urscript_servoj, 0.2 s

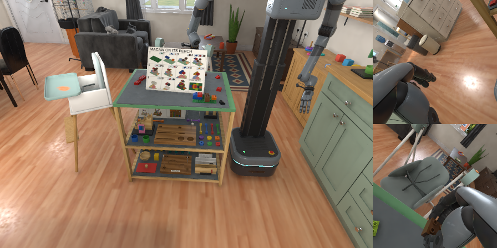R joints -19 87 -100 72 -32 15 -63, -206 -602 919, 1 -1 -100, -100 3 -1, 26, tips 16 24 123, 25 67 124, 6 66 125, -13 42 57. L joints -28 24 -45 56 42 29 -41, 112 261 686, 20 14 -97, -85 52 -9, 96, tips 17 13 122, 29 -106 123, 6 -107 125, -18 -107 121. Torso joints 920. Base. Camera 1517 -605 1520, -81 -1 -59, -3 100 2
servoj([-0.3361, 1.5191, -1.7482, 1.2594, -0.5507, 0.2647, -1.0928]) # right
rq_move(187) # right
set_thumb([0.016, 0.024, 0.123]) # right
set_index([0.025, 0.067, 0.124]) # right
set_middle([0.006, 0.066, 0.125]) # right
set_ring([-0.013, 0.042, 0.057]) # right
servoj([-0.4943, 0.4109, -0.7919, 0.9725, 0.7344, 0.5130, -0.7069]) # left
rq_move(0) # left
set_thumb([0.017, 0.013, 0.122]) # left
set_index([0.029, -0.106, 0.123]) # left
set_middle([0.006, -0.107, 0.125]) # left
set_ring([-0.018, -0.107, 0.121]) # left
set_torso([0.920])
set_base([0.000, 0.000, 0.0000])

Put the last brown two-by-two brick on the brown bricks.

servoj([-0.3319, 1.7303, -1.7269, 1.4822, -0.5411, 0.3245, -1.0553]) # right
rq_move(226) # right
set_thumb([0.020, 0.054, 0.113]) # right
set_index([0.024, 0.052, 0.120]) # right
set_middle([0.006, 0.051, 0.118]) # right
set_ring([-0.013, 0.041, 0.057]) # right
servoj([-0.4951, 0.4113, -0.7918, 0.9734, 0.7343, 0.5129, -0.7070]) # left
set_base([0.000, 0.000, -0.0001])
